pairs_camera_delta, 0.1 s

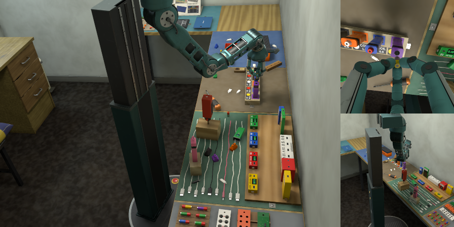R 438 -203 1785, 10 79 61, -52 56 -64, 5, tips 0 -12 151, 11 6 152, -7 4 151. Base. Camera 1148, -10 -79 -61

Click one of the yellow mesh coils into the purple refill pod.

position x=+0 y=+2 z=+2 rotation rx=-0.3 ry=+0.1 rz=-0.5 grip=-5 thumb thumb_x=+0 thumb_y=+14 thumb_z=-8 index index_x=-19 index_y=-12 index_z=-13 middle middle_x=+16 middle_y=-9 middle_z=-11 | base forward=+0 left=+0 turn_left=+0.0
